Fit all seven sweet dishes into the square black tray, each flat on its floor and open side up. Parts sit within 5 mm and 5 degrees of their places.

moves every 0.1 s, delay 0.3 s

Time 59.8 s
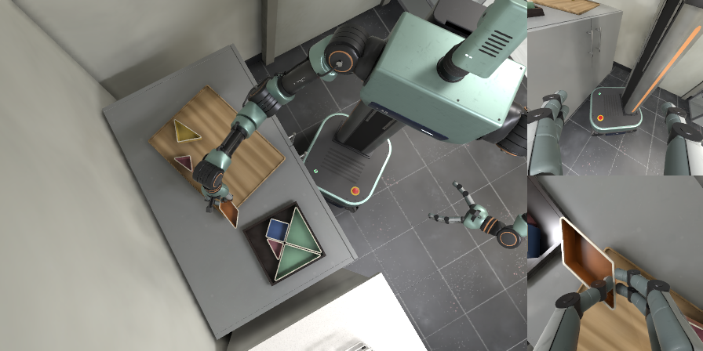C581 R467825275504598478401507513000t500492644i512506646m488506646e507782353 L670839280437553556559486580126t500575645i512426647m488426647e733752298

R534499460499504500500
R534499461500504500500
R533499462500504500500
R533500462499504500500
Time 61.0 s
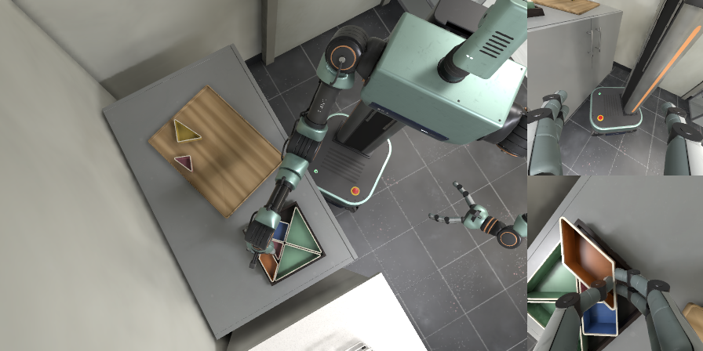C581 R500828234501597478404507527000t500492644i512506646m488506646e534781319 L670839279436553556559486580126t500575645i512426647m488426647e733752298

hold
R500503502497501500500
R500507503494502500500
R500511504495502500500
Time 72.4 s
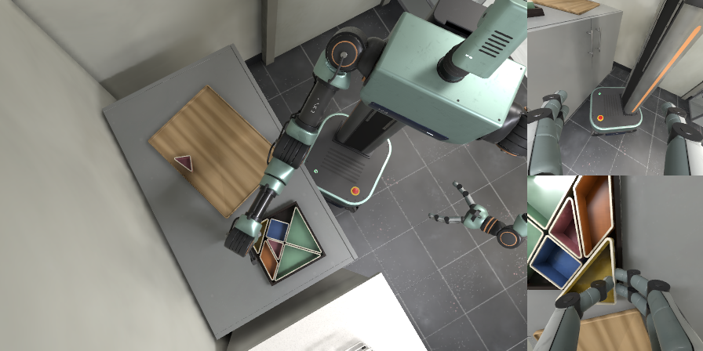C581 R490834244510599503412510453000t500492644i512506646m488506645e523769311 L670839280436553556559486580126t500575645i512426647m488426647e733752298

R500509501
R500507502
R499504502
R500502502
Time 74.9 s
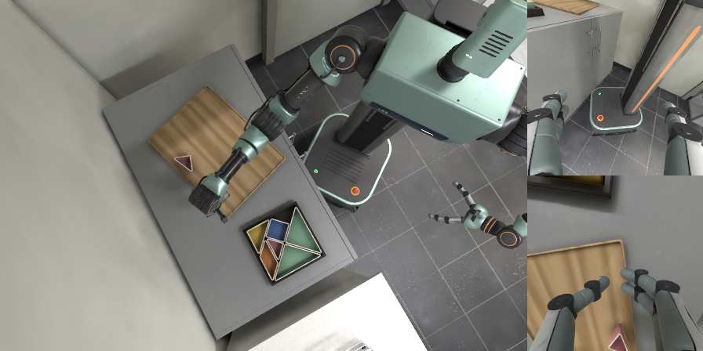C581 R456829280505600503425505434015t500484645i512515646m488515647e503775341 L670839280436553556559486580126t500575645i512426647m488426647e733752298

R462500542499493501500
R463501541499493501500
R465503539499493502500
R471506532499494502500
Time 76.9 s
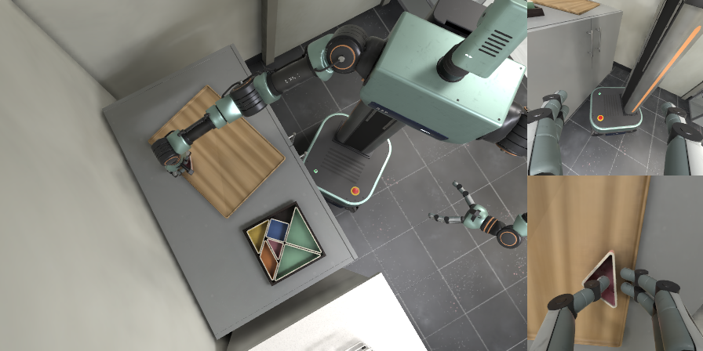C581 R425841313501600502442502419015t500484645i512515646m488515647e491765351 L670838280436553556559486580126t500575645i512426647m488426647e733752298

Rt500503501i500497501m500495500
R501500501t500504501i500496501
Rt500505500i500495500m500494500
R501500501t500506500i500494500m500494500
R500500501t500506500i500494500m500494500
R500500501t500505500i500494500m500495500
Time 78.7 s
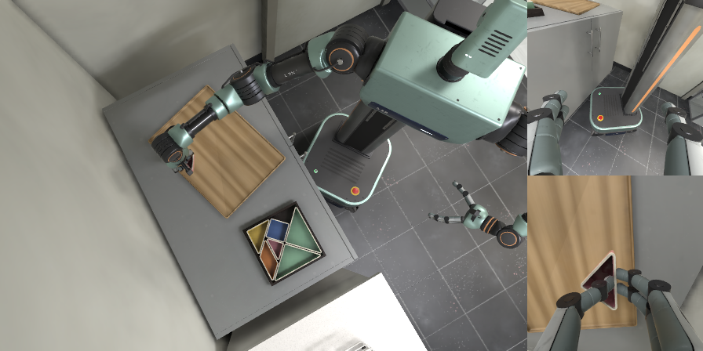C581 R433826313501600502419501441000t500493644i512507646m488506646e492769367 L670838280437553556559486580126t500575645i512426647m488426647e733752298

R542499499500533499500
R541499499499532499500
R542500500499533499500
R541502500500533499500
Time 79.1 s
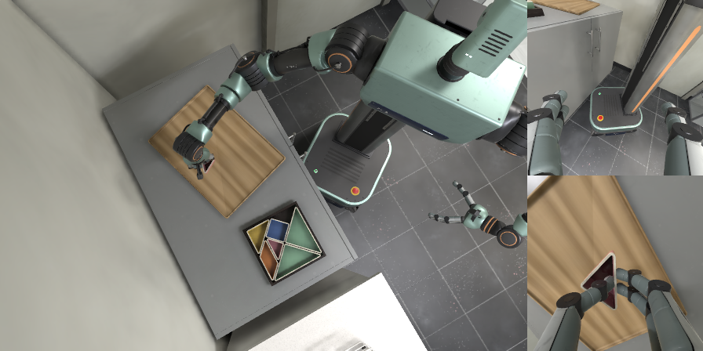C581 R450825313501600501401501484000t500493644i512507646m488506646e496771378 L670838280436553556559486580126t500575645i512426647m488426647e733753298

R539503500500532499500
R536504499500530500500
R529505500500523500500
R520505500500516499500
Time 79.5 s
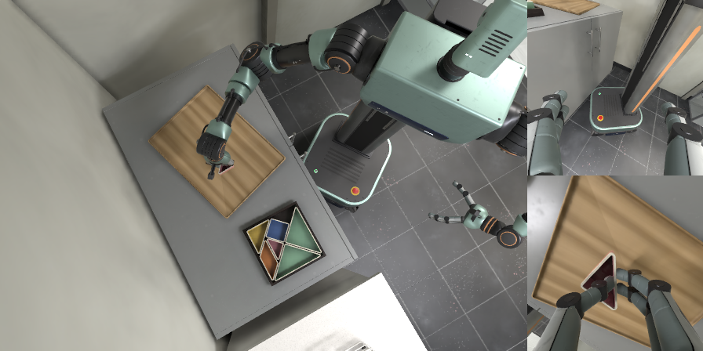C581 R470826312501600499407502536000t500493644i512507646m488506646e500773385 L670838280436553556559486580126t500575645i512426647m488426647e733753298

R511503501500509499500
hold
hold
hold
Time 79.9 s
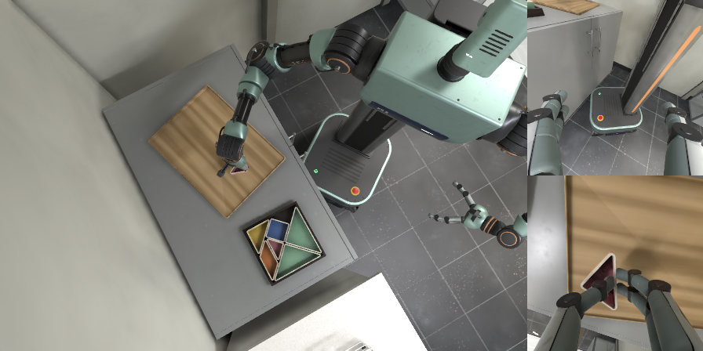C581 R479828312502600499418502558000t500493644i512507646m488506646e504777387 L670839280436553556559486580126t500575645i512426647m488426647e733753298

hold
hold
R499499501
hold
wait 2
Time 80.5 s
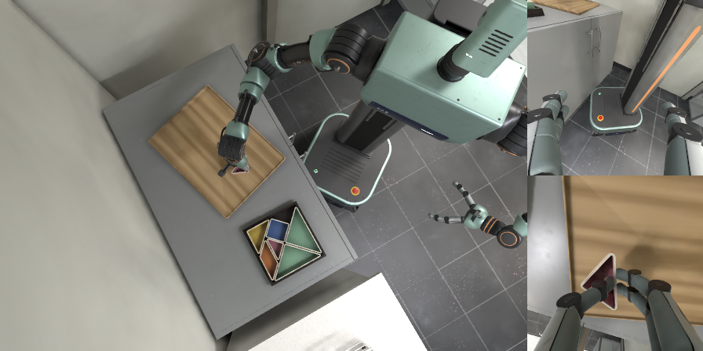C581 R479828312502600499419502559000t500493644i512507646m488506646e504777387 L670838280436553556559486580126t500575645i512426647m488426647e733753298

B501502499
B504507496
B508515491
Rm500474485 B512524485
B516532480
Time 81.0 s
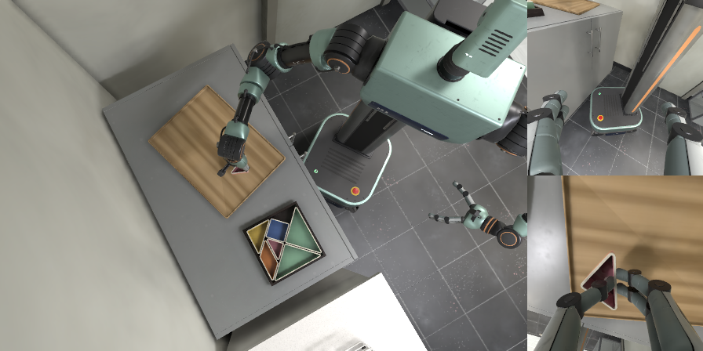C581 R479828312502600499419502559000t500493644i512507646m488506646e505777386 L670838279437553556559486579126t500575645i512426647m488426647e733753297

B520539476
B524545472
B527551468
B529554466
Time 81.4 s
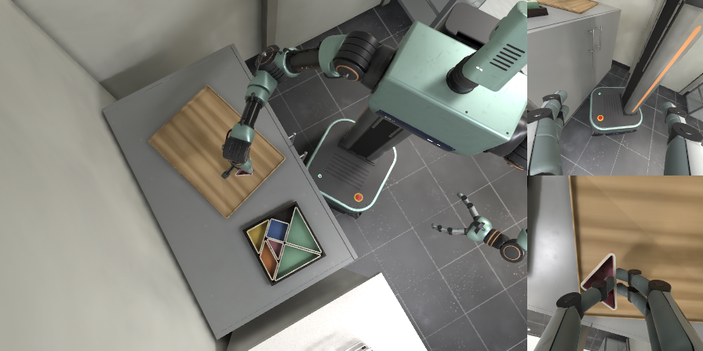C581 R485828308502600499423502563000t500493644i512507646m488506646e515777381 L674838264440553560564486576126t500575645i512426647m488426647e738753279

B531558463
B533560461
B533562461
B534564460
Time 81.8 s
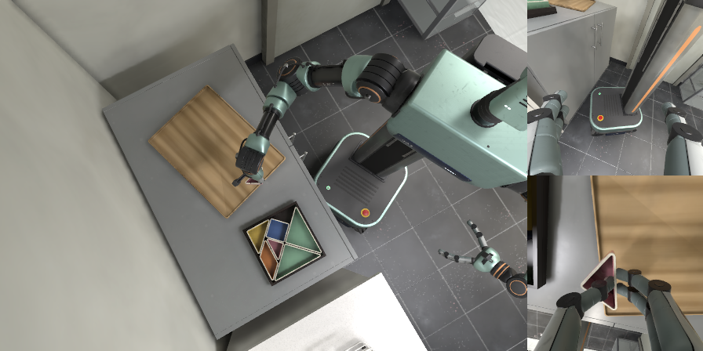C581 R495828300502600499429502571000t500493644i512507646m488506646e532777369 L679838237446553566571486569126t500575645i512426647m488426647e744753245

B533561461
B533560462
B532558463
B529553466
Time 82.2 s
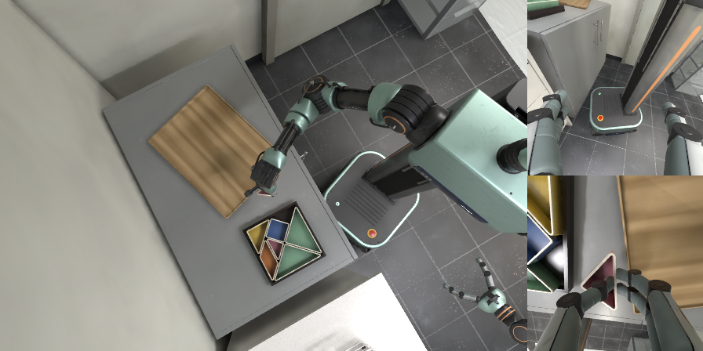C581 R507828288501600499438502578000t500493644i512507646m488506646e551777354 L682839205454553572578486560126t500575645i512426647m488426647e747753206

B526549469
B522543473
B519538476
B515530481
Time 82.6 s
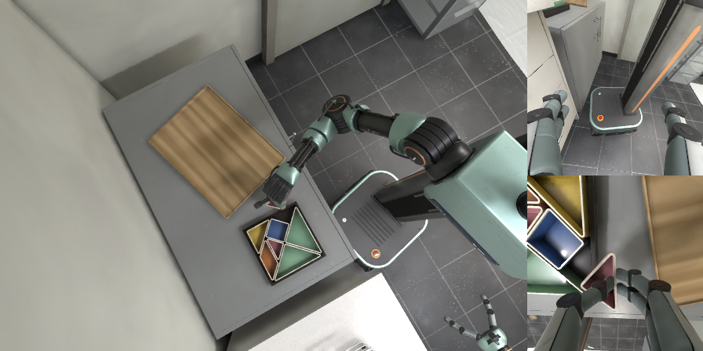C581 R515828278501600499446502584000t500493644i512507646m488506646e566777339 L681839177462553576584486552126t500575645i512426647m488426647e746753172

B512523486
B508514491
hold
hold
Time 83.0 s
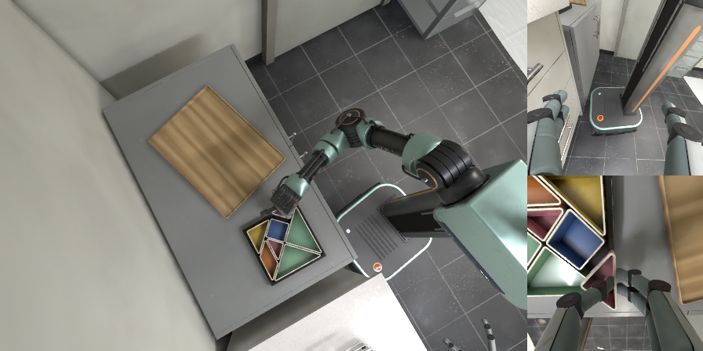C581 R519828271501600499452502588000t500493644i512507646m488506646e574776329 L679839160467553578587486547126t500575645i512426647m488426647e744752151

hold
hold
hold
hold
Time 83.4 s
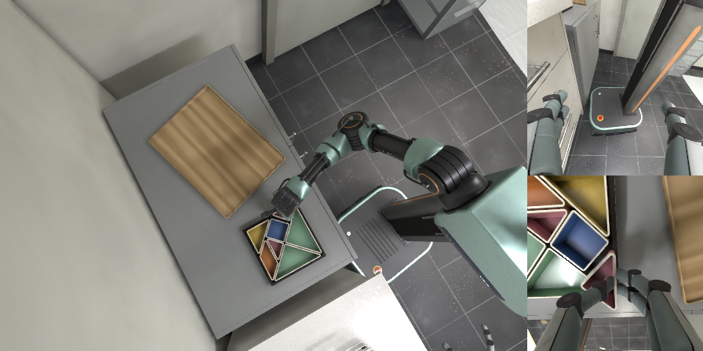C581 R519828272501600499452502588000t500493644i512507646m488506646e574776328 L678838160467553578587486546126t500575645i512426647m488426647e743752149

R502503497501499500500
R503506496501498500500
R503506497
R502504499
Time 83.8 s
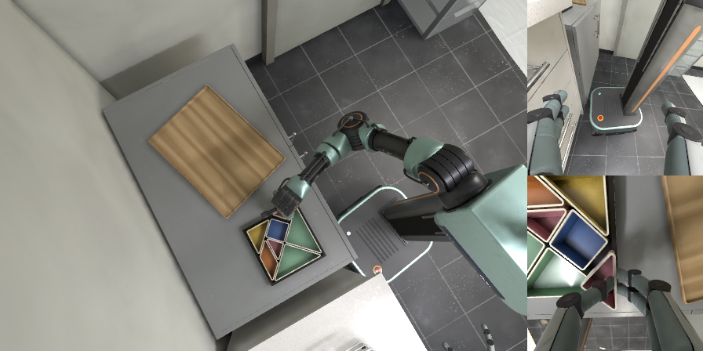C581 R519829271501600499452501588000t500493644i512507646m488506646e575778327 L679839159467553578587486546126t500575645i512426647m488426647e743753149

R501506500
R501508500
R502510499
R503511497
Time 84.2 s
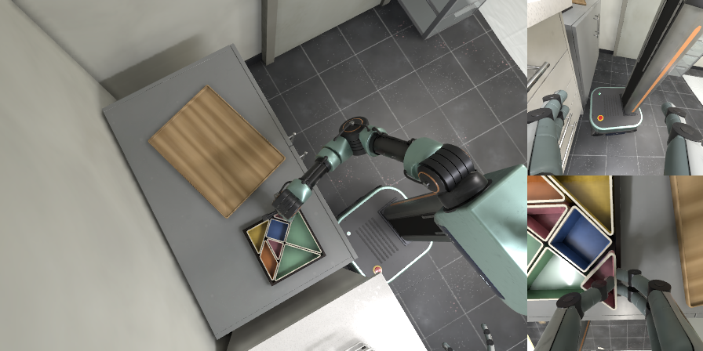C581 R520831270501600500450501587000t500493644i512507646m488506646e577780325 L679838160467553578587486546126t500575645i512426647m488426647e743753149

R502511498
R501510500
R500508502
R500506501
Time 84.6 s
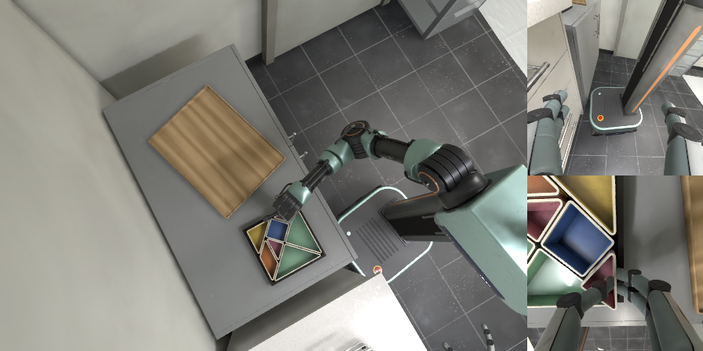C581 R521836269501600500450501587000t500493644i512507646m488506646e579783322 L679838160467553578587486546126t500575645i512426647m488426647e743753149

hold
R501500501
R501500501
hold
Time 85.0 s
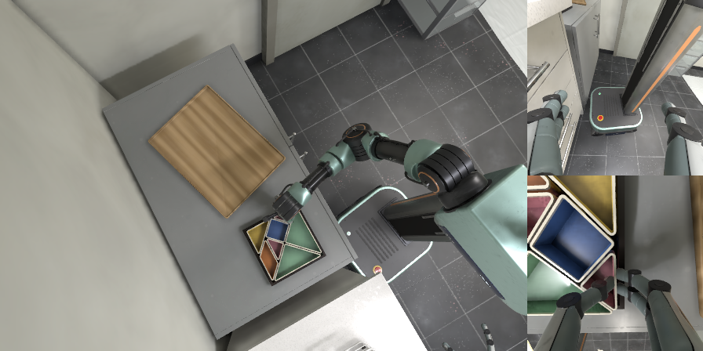C581 R521839269501600500451501587000t500493644i512507646m488506646e580784321 L679838160467553578587486546126t500575645i512426647m488426647e743753149

Rt500522487i500481490m500479489
Rt500508496i500493497m500493497
R500499501t500499500i500501500m500501500
R500498501t500498500i500502500m500502500
R500497501t500498500i500503500m500503500
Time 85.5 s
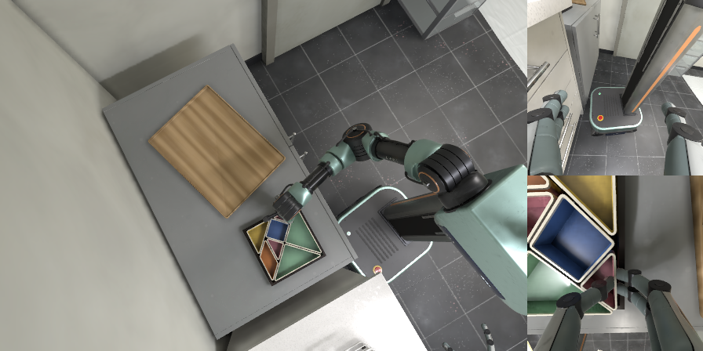C581 R521839269501600500451501587000t500492645i512507646m488507646e580784321 L679839160467553578587486546126t500575645i512426647m488426647e743753149

R501491501t500497500i500504500m500504500
R501482501500500501500t500488500i500511500m500512500
R501467501499500505500t500490500
R501454501498500509500m500508500
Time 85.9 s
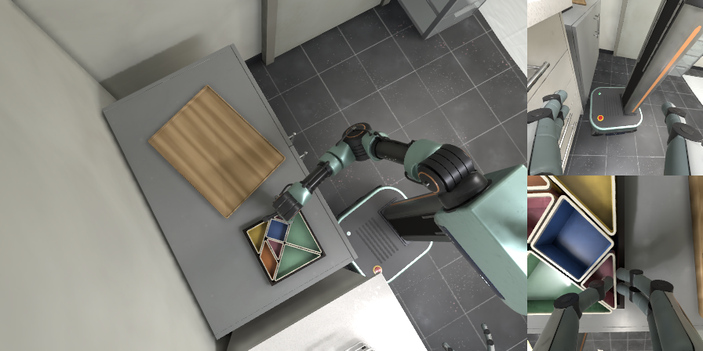C581 R521838269501600500451501587004t500489645i512510646m488510647e579783322 L678839160467553578587486546126t500575645i512426647m488426647e743753149

R502447501498500512500t500497500
R502446501497500513500
R502454501497499511500
R502467500498499508500
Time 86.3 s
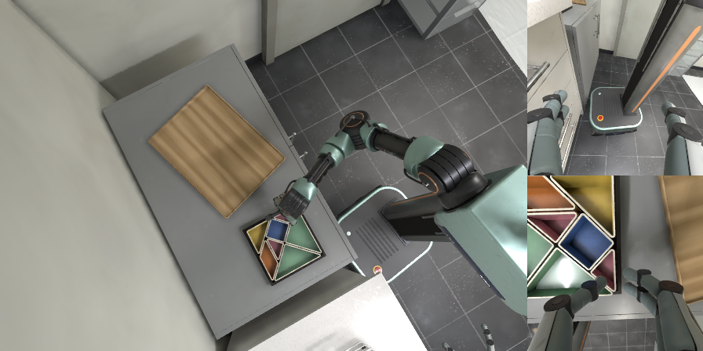C581 R521817269486599497451496587024t500479645i512520646m488520647e575773333 L679838160467553578587486546126t500575645i512426647m488426647e743753149

R502482500499500504500
R501493500
hold
hold
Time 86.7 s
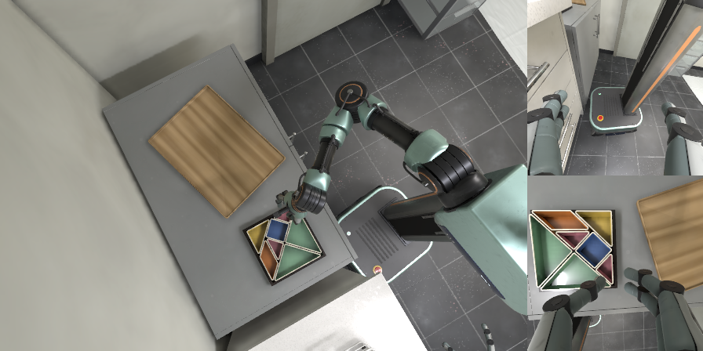C581 R521806269477597495451492587024t500479645i512520646m488520647e567752344 L679838160467553578587486546126t500575645i512426647m488426647e743753149

hold
hold
hold
R501500502
hold
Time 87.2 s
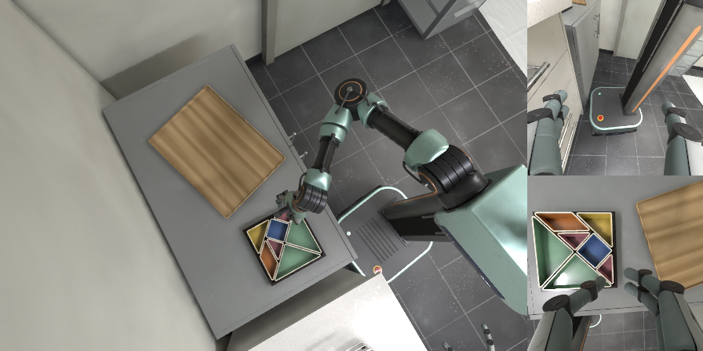C581 R521806269477597495451493587024t500479645i512520646m488520647e567752344 L679838160467553578587486546126t500575645i512426647m488426647e743753149

hold
R500499500
hold
hold
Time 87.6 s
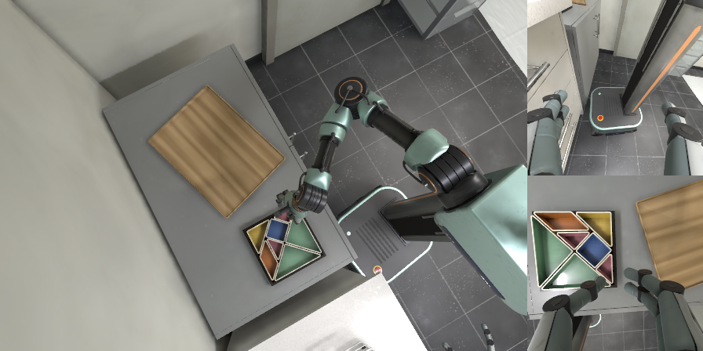C581 R521806269477597495451493587024t500479645i512520646m488520647e567751345 L679838160467553578587486546126t500575645i512426647m488426647e743753149

hold
hold
hold
hold
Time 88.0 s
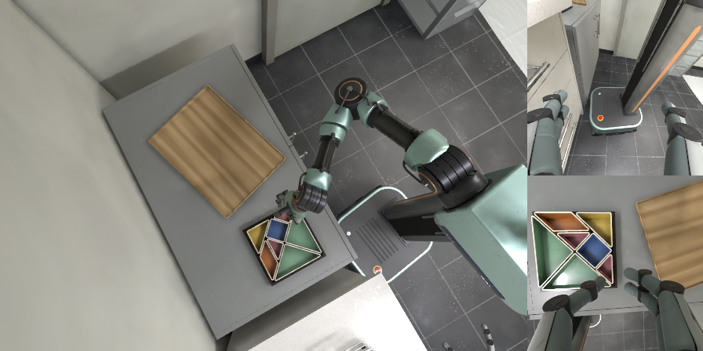C581 R521806269477597495451493587024t500479645i512520646m488520647e567752344 L679838160467553578587486546126t500575645i512426647m488426647e743753149

hold
hold
hold
hold
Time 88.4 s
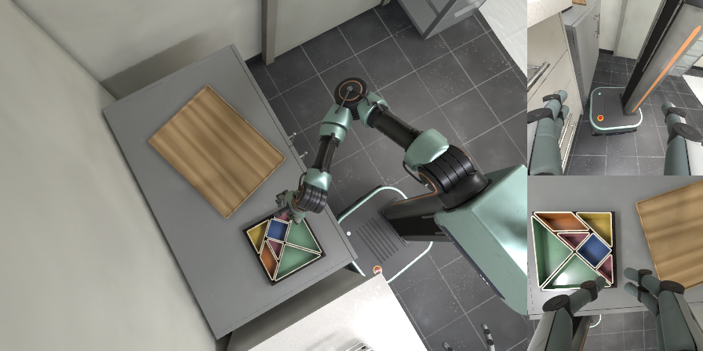C581 R521806269477597495451493587024t500479645i512520646m488520647e567752344 L679838160467553578587486546126t500575645i512426647m488426647e743753149

hold
hold
hold
hold
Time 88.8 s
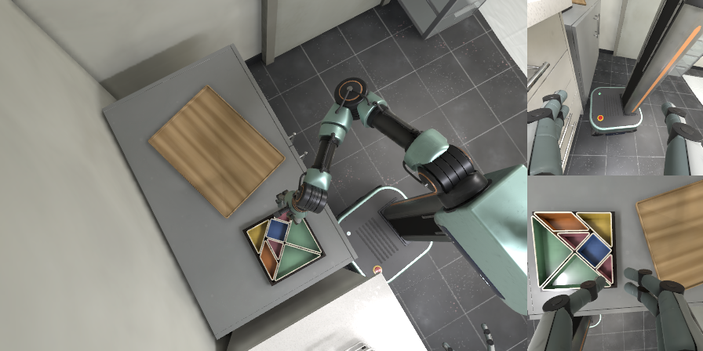C581 R521806269477597495451493587024t500479645i512520646m488520647e567752344 L679838160467553578587486546126t500575645i512426647m488426647e743753149

done
